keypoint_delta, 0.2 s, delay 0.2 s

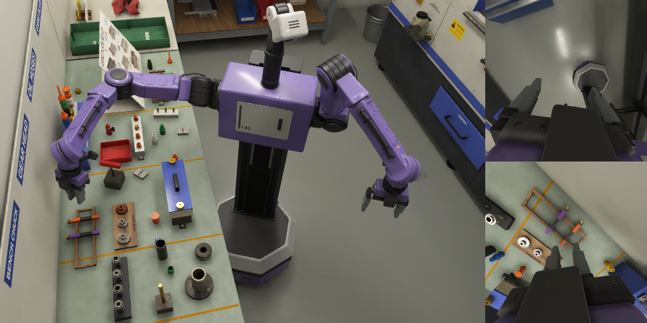R -488 1185 812, -7 99 -13, -91 0 42, 26. L 507 1105 749, 0 100 0, -98 0 20, 94. Base. Camera 1351, 4 76 64, 100 -6 0

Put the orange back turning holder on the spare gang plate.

R498564487424494492486494543 L500500500 B500500500
